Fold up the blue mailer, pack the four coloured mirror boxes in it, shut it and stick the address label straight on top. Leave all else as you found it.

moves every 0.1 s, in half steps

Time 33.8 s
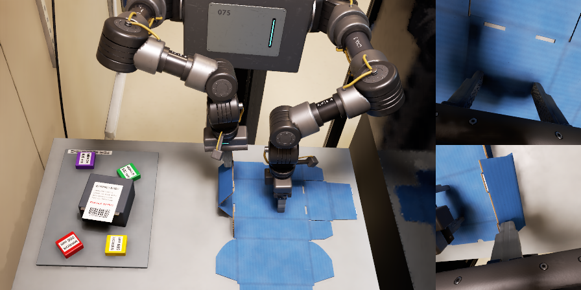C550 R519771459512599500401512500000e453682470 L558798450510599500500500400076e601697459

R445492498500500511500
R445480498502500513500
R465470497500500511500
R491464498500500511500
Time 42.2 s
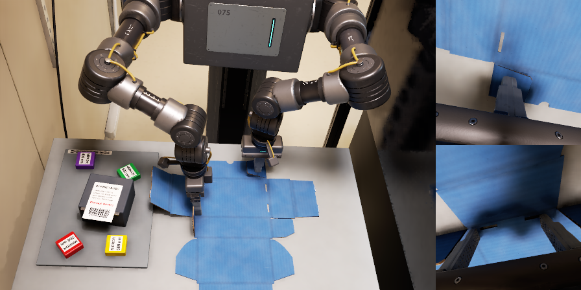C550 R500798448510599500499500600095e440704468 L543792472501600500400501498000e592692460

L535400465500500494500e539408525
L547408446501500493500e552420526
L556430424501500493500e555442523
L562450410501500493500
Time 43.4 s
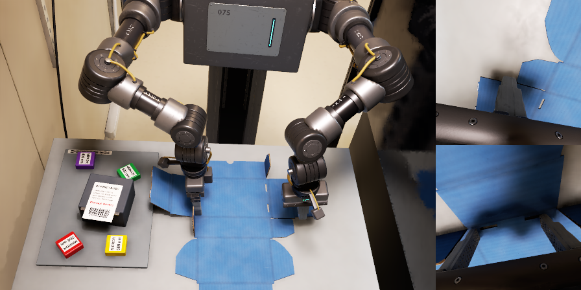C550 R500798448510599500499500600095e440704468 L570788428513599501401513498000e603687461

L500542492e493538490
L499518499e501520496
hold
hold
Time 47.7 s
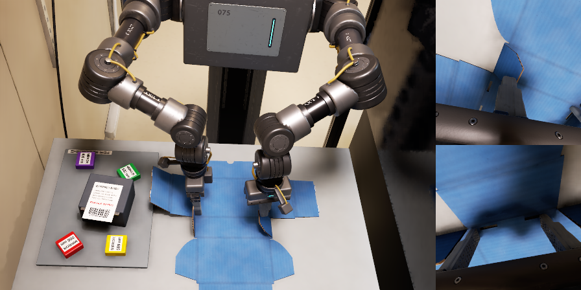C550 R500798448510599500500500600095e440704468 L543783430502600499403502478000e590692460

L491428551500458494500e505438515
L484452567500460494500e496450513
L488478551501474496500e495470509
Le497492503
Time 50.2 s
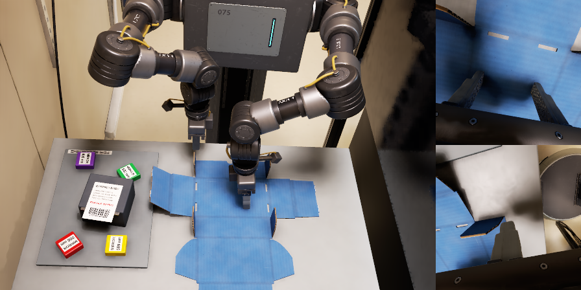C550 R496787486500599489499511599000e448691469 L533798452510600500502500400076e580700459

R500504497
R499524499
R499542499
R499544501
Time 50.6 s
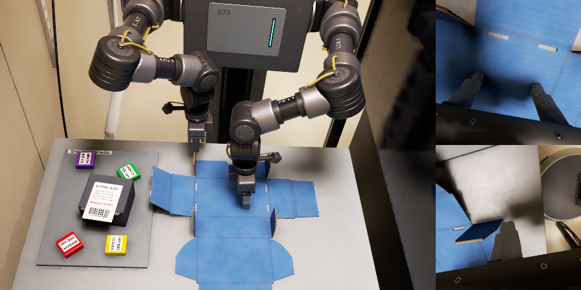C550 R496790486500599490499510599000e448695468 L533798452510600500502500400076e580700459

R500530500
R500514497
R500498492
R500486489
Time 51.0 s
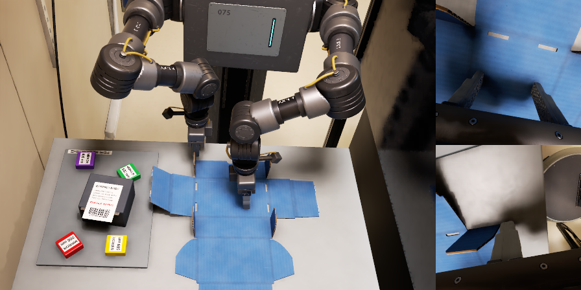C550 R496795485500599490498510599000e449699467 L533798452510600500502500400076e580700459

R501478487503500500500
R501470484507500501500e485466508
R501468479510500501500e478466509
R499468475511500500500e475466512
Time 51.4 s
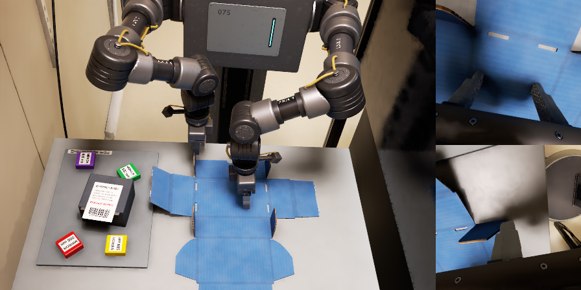C550 R496789483500600493498507600000e446693469 L533798452510600500502500400076e580700459

R500470467510500498500e471476511
R500472462508500500500
R500476459506500500500 L500514500501502499500
R501482457
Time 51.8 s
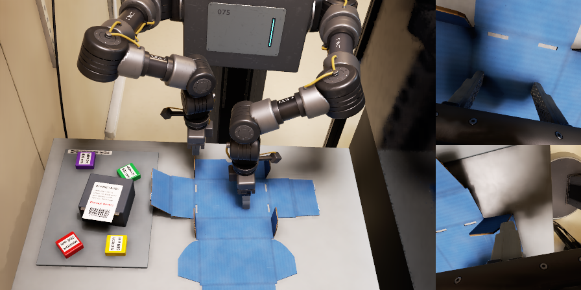C550 R496784477500600500498500600000e442689470 L533798452510600500502500400075e580700459

R501488455500500500500
R500510511 L500502497500500500500
hold
L500502497
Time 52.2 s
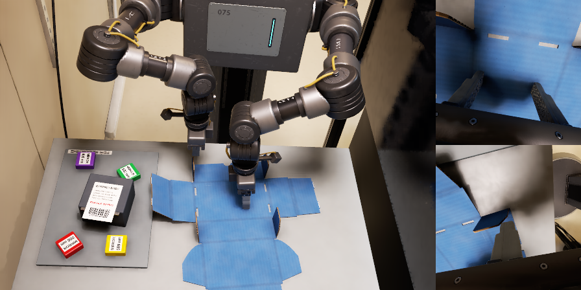C550 R496784477500600501498499600000e442689470 L533798452509600500503500400076e580700459

hold
hold
hold
hold
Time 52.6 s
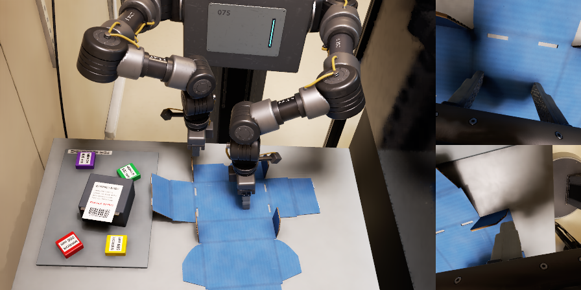C550 R496784477500600500498500600000e442689470 L533798452509600500503500400076e580700459

R491506513494496500500 L500508500
R483516525490490499500 L500512500
R481530526486486498500 L500514500
R488538516486488498500
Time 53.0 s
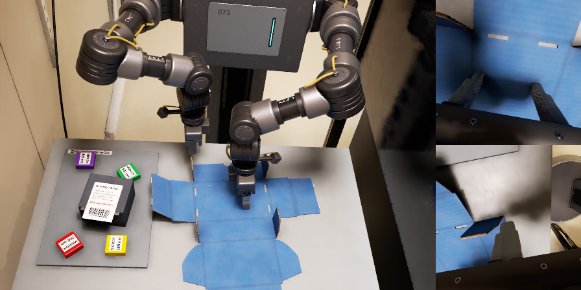C550 R494787481501600493492507599000e441691470 L533798452509600500503500400076e580700459

R496540504
R500536497496498502500
R501530496
R500524497500500500500
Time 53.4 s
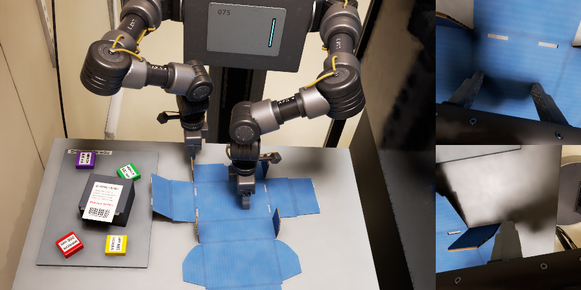C550 R494794481501599490490510599000e443698468 L533798452509600500503500400076e580700459

R498510496
R498498493
R501486490e497480503
R502478489503500500500
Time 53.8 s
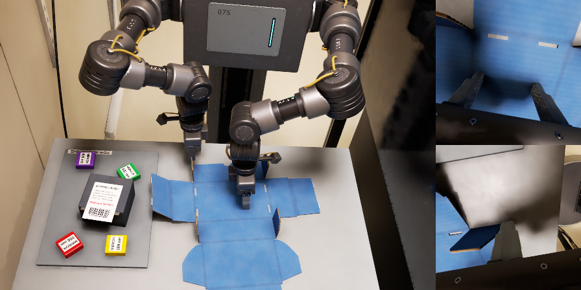C550 R493794481501600490490510599000e442698469 L533798452509600500503500400076e580700459

R502470483506500500500
R502468480510500501500
R502468474510500501500
R502470469510500501500
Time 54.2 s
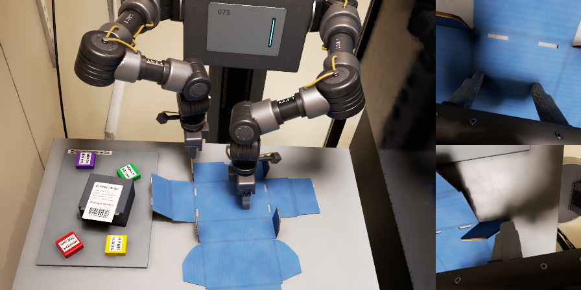C550 R494787477501600496490504599000e440692470 L533798452509600500503500400076e580700459

R504472463507500501500
R505476459507500501500
R504482457
R504488455
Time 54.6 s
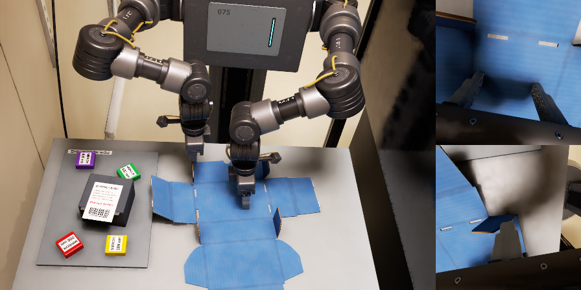C550 R495782470500600501490499599000e439689471 L533798452509600500503500400075e580700459

R504494452
R505500450
R505506450
R504512452
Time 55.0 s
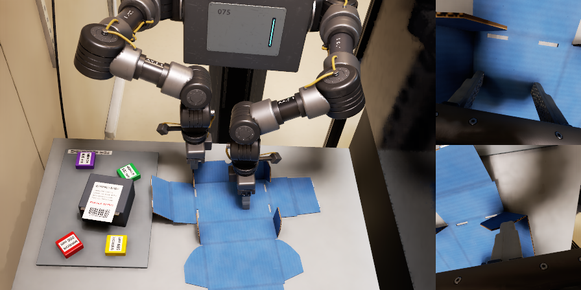C550 R496780462500600501490499599000e440688471 L533798452509600500503500400075e580700459

R503516459e510508495
R501520466e510506495
R499518477
R498514490
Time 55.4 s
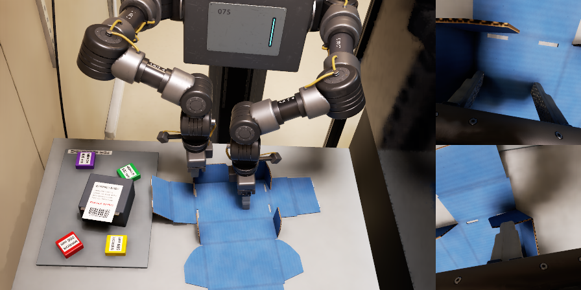C550 R496781456500600501490499599000e442688470 L533798452509600500503500400075e580700459

R497492503
R499468501
R503448462
R509444416504500501500e540450507
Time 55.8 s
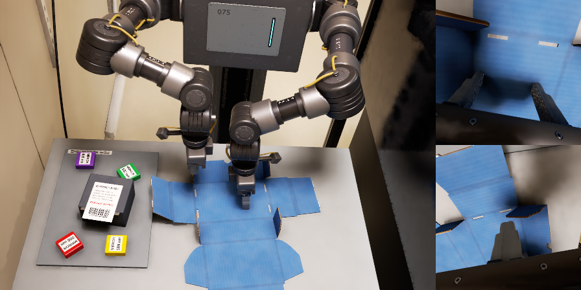C550 R496774452500600501490499599000e442685471 L533798452509600500503500400075e580700459

R514456379507500501500e571458500
R516472368506500500500e589482492
R513496371506500500500e598516485
R511516376504500501500e618534484
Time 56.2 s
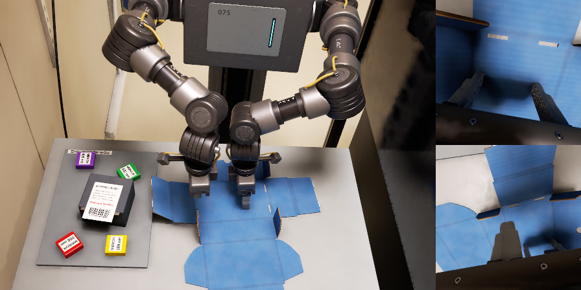C550 R499770428500600506490494599000e458681470 L533798452509600500503500400075e580700459

R510544392504500501500e624562484
R509566408e623590488
R507578430501500501500
R505576456501498501500
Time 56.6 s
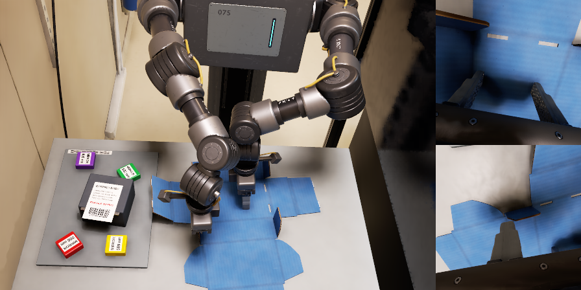C550 R501781411499600509490491599000e482696468 L533798452509600500503500400075e580700459

R502560480e548584501
R500536494
R500516497
hold
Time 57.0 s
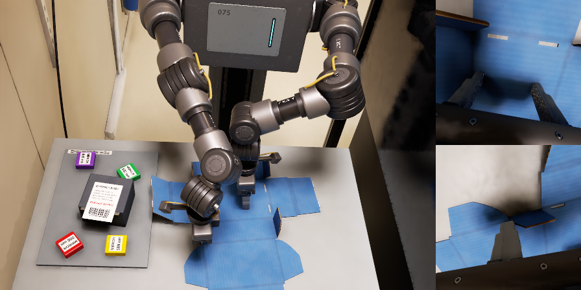C550 R501787410499600509489491599000e488707468 L533798452509600500503500400075e580700459

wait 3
R499502499
hold
R497502497
hold
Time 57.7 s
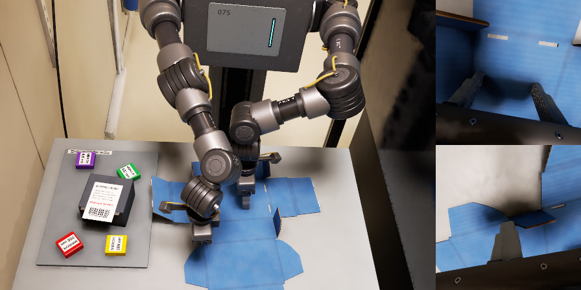C550 R501787410499600509489491599000e488707468 L533798452509600500503500400075e580700459

R499502499
hold
R501504499
R504520496496498499500
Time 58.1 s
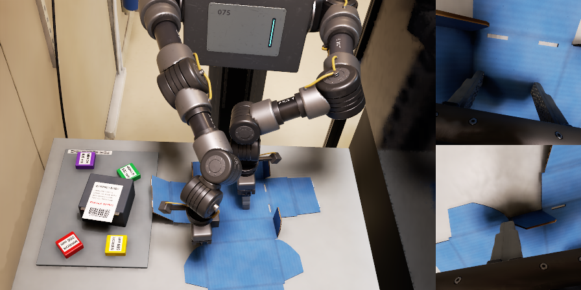C550 R501788410499600508489492599000e488707468 L533798452509600500503500400075e580700459

R510540493490498499500
R507544493
R504534496
hold
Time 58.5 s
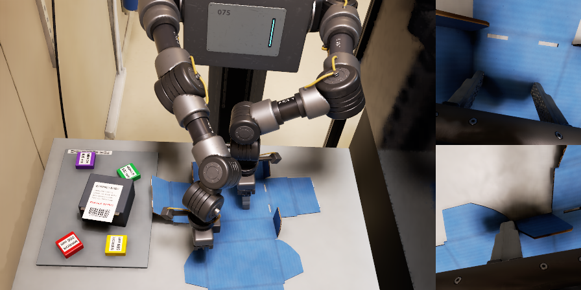C550 R502795409499600504488496599000e487711468 L533798452509600500503500400075e580700459

R500502503
R499490507
R498480509499500499500
R498472511496500499500
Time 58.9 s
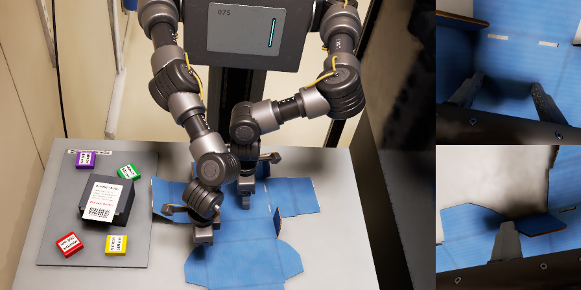C550 R502792410500600503488497599000e483708467 L533798452509600500503500400075e580700459

R496466516494500500500
R497466524494498500500
R495468528494500497500
R497472533491500498500
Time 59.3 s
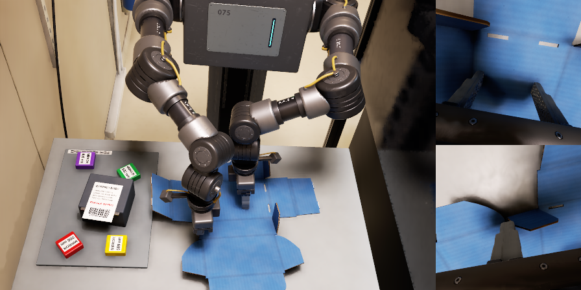C550 R501786415500600497488503599000e470699466 L533798452509600500502500400075e580700459

R496476534489500498500
R496480537483500498500
R496486540476500497500
R495490544472500495500
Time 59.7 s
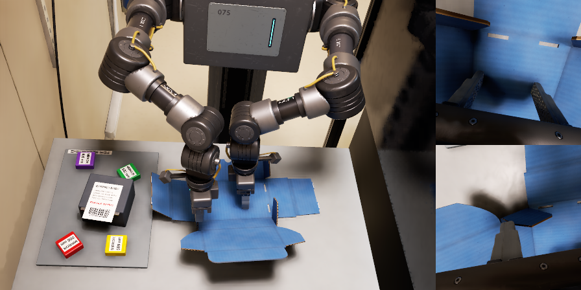C550 R500781422502598482488518598000e454693467 L533798452509600500502500400075e580700459

R495496544470500494500
R495504544469500496500
R496510543472500495500
R496514537483500498500
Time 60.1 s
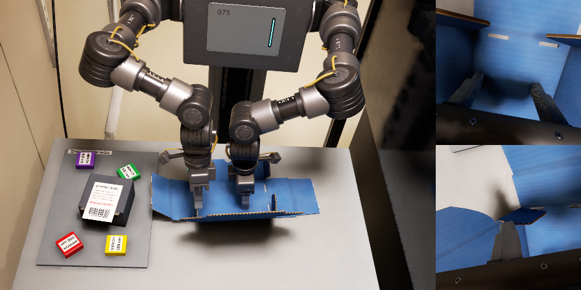C550 R499780430505592460489540591000e443692469 L533798452509600500502500400075e580700459

R496518531
R497518524
R496520519503500500500
R498520511
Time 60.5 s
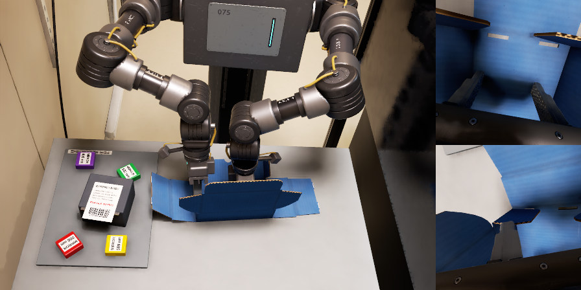C550 R499781434505591459489542590000e441693470 L533798452509600500502500400075e580700459

R497522506
hold
L504510498
L504484498
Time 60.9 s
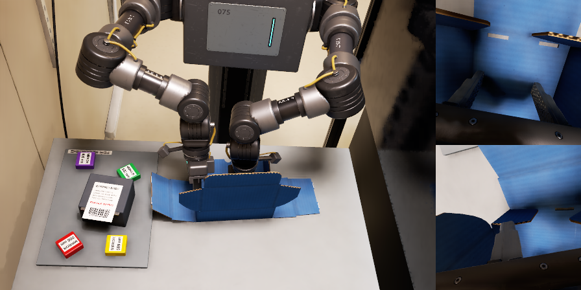C550 R499782435505591459489541590000e440694470 L533798452509600500502500400075e580700459

L504448498e505450507
L512416505500496500500e512414514
L525404515501494499500
R499518499 L541410532501492499500
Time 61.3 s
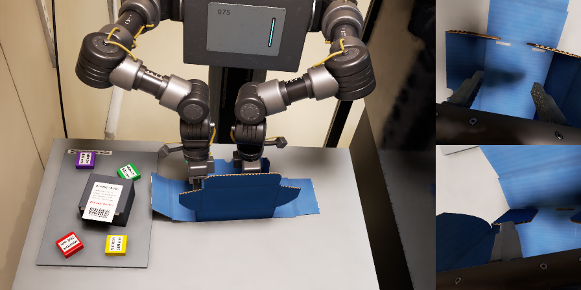C550 R499782435505591459489541590000e440693470 L536782454510600500505500400076e583688461

L551426545501492499500e552422521
L556468557501492499500e547444517
L555508564501492499500
L539540552501494499500
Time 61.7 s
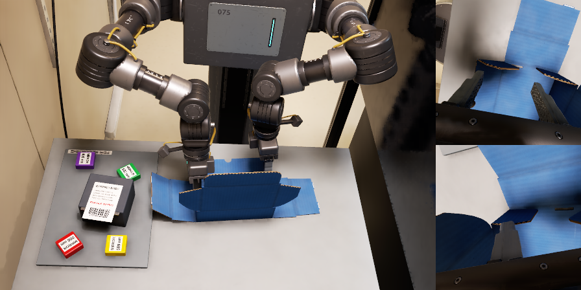C550 R499782435505591459489541590000e440694470 L547777466510599500510499401076e592678464

L521548530501496499500
L506536511
hold
hold
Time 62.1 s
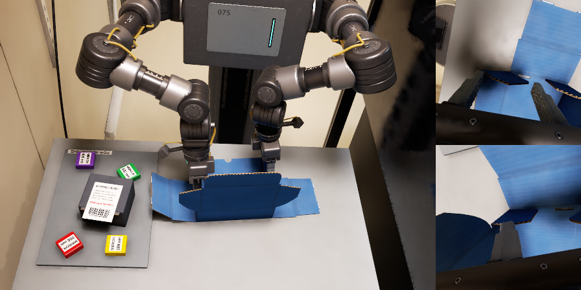C550 R499782435505591459489541590000e440693470 L548782469511599501511500401076e593682462

hold
L501508493
L502512489501502501500
L502512486
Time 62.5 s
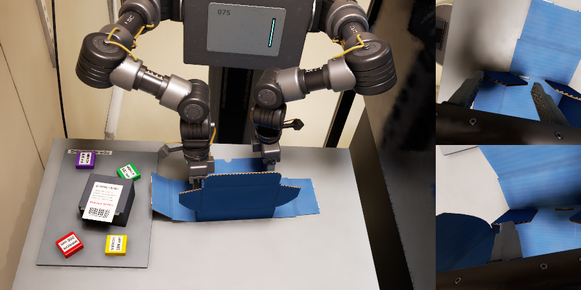C550 R499782435505591459489541590000e440694470 L548784468510599502511500401076e593683462

L502506483
L502498480
L503492473
L503492467
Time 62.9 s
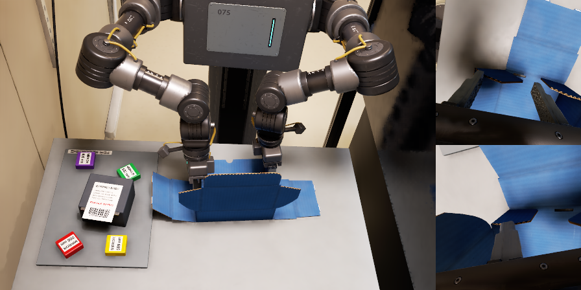C550 R499782435505591459489541590000e440694470 L549783464510599502511501401076e595683462

L504494466
L503496467
L503498467
L503500467
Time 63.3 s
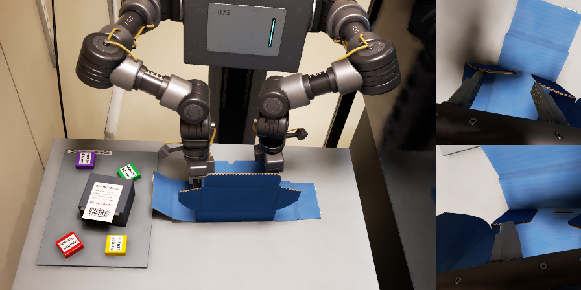C550 R499782435505591459489541591000e441694470 L549782459510599502511501401076e596683462

L503504467
L502508469e494500500
L502510472
L500510476
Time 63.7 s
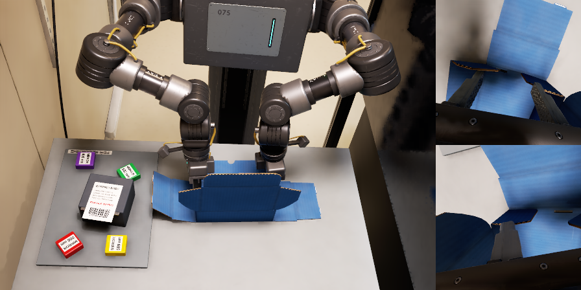C550 R499782435505591459489541591000e440694470 L550783453510599502511501401076e595683462

L501508482
L501510487
hold
hold
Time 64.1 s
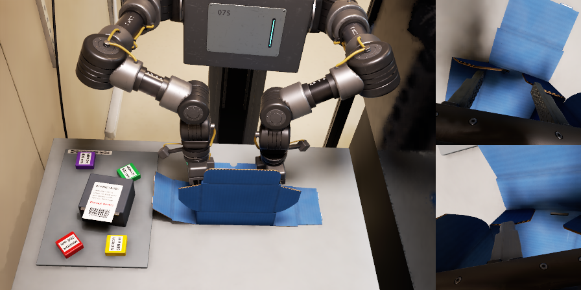C550 R499783435505591459489541591000e441694470 L550784450510599501511500401075e595684462

hold
hold
L500470500
L497438503
L488430516500504500500
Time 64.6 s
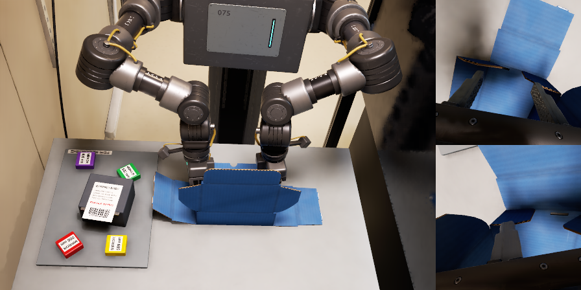C550 R499783435505591459489541591000e440694470 L550778451510599501511500401076e596680463

L482454535500508500500
L496500548501510499500
L519536550501510499500
L524554539e514528488
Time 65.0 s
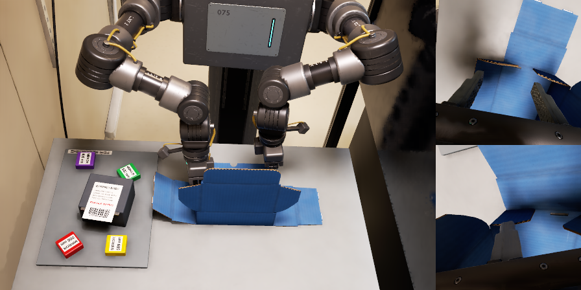C550 R499783435505591459489541591000e440694470 L549776459511599501505500400076e596678464

L515548522501506501500e507526490
L505530510
L500512503500502500500
hold
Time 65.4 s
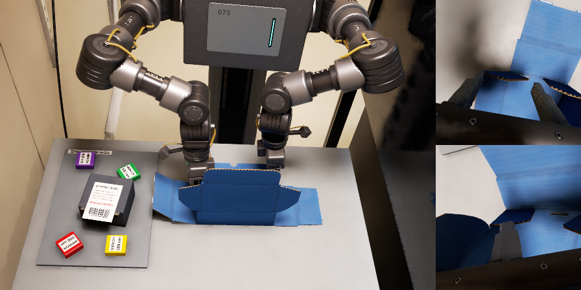C550 R499783435505591459489541591000e441694470 L551782462510599501502501400076e597682462

hold
hold
hold
L500508494
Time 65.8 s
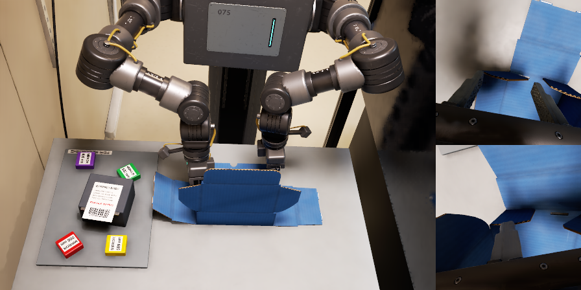C550 R499783435505591459489541591000e441694470 L552782462510599501502500400076e597682462

L500514492500502500500
L500512489
L499506486
L499498480
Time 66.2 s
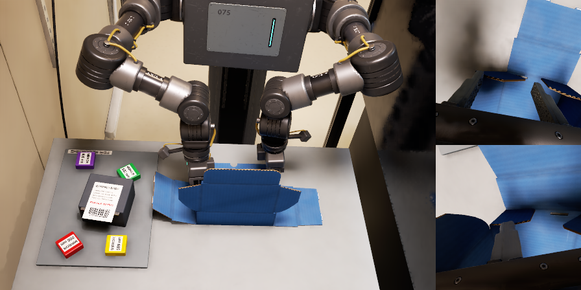C550 R499783435505591459489541591000e441694470 L552784460510599501501500400076e597683462

L500492473
L500488470
L500490467
L500494467
